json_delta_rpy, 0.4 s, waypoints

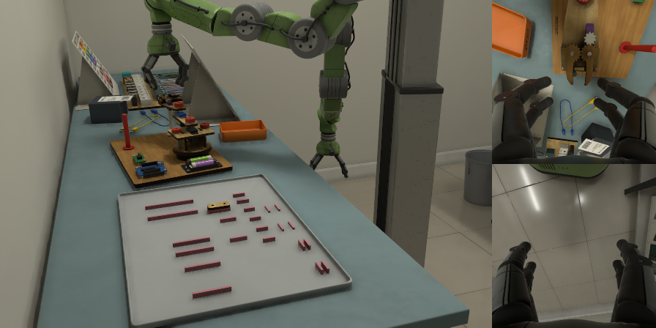R 71 -459 518, 0 0 -100, 99 13 0, 126, tips 18 -74 147, 18 74 147, -18 74 147, -18 -74 147. L 604 -28 996, 0 0 -100, 86 50 0, 68, tips 18 42 144, 18 -42 144, -18 -42 144, -18 41 144. Base. Camera 246 1480 1314, 8 -93 -36, -100 -7 -3

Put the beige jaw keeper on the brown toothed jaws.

{"right": {"position": {"x": 0.2, "y": 0.5, "z": 0.3}, "rotation": {"roll": -0.1, "pitch": 0.1, "yaw": 0.2}, "thumb": {"thumb_x": 0.0, "thumb_y": 0.1, "thumb_z": 0.0}, "index": {"index_x": 0.0, "index_y": -0.1, "index_z": 0.0}, "middle": {"middle_x": 0.0, "middle_y": -0.1, "middle_z": 0.0}, "ring": {"ring_x": 0.0, "ring_y": 0.1, "ring_z": 0.0}}, "left": {"position": {"x": -4.4, "y": 10.5, "z": -0.4}, "rotation": {"roll": -2.2, "pitch": -2.6, "yaw": 8.4}, "grip": 0.28, "thumb": {"thumb_x": 0.6, "thumb_y": -13.9, "thumb_z": -13.2}, "index": {"index_x": 0.0, "index_y": 19.9, "index_z": -13.9}, "middle": {"middle_x": 0.0, "middle_y": 19.9, "middle_z": -13.9}, "ring": {"ring_x": 0.0, "ring_y": -19.2, "ring_z": -13.9}}, "base": {"forward": 0.2, "left": 0.2, "turn_left": 0.0}}
